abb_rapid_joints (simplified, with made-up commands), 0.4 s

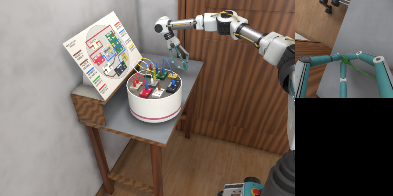R joints 112 48 -115 52 113 -109 16, 574 -533 802, -48 11 -87, 84 -21 -49, 9, tips 0 -11 198, 9 4 198, -11 5 199. Torso joints 197. Base. Camera 339 714 1553, 29 -73 -61, -94 -32 -7
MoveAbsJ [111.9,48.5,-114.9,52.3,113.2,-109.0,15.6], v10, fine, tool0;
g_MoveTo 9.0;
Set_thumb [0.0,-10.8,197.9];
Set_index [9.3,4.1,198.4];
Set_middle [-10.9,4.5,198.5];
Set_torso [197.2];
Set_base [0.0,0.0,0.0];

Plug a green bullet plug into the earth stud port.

MoveAbsJ [112.7,49.3,-114.5,53.0,113.7,-109.2,14.8], v10, fine, tool0;
g_MoveTo 0.0;
Set_thumb [0.0,-3.4,195.4];
Set_index [-5.6,-2.0,192.4];
Set_middle [3.2,-1.5,192.5];
Set_base [-0.1,0.1,0.0];
